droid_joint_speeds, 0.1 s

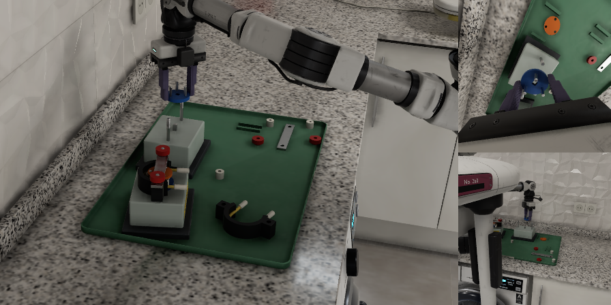R joints -36 110 97 69 69 91 9, 858 7 1061, 0 0 -100, -65 -76 0, 52. Torso joints 662. Base. Camera 255 1425 1762, 28 -83 -48, -94 -34 5

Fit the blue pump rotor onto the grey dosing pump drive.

[-0.14, -0.09, 0.07, 0.17, 0.05, -0.19, -0.30, 0.61, 0.000, 0.000, 0.000, 0.00]
